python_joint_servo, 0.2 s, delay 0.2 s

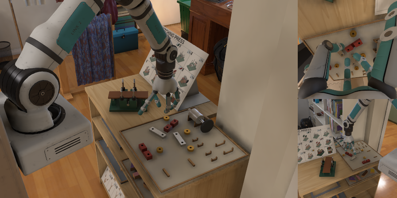R joints -6 44 102 1 34 85, 590 61 110, 0 1 -100, 18 -98 -1, 36, tips 0 -26 147, 113 -36 129, 15 21 147, -15 21 146, -112 -36 129. Torso joints 742. Base. Camera -127 -704 842, 53 64 -55, 77 -64 -1
arm.servo_j([-0.110, 0.767, 1.783, 0.012, 0.588, 1.487])
arm.gripper.move(0.036)
arm.move_thumb(0.000, -0.026, 0.147)
arm.move_index(0.113, -0.036, 0.129)
arm.move_middle(0.015, 0.021, 0.147)
arm.move_ring(-0.015, 0.021, 0.146)
arm.move_little(-0.112, -0.036, 0.129)
torso.move(0.742)
base.move(0.000, 0.000, 0.000)

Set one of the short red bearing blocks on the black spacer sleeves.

arm.servo_j([-0.044, 0.845, 1.781, 0.002, 0.514, 1.430])
arm.move_index(0.113, -0.037, 0.129)
arm.move_middle(0.016, 0.022, 0.146)
arm.move_little(-0.113, -0.036, 0.130)
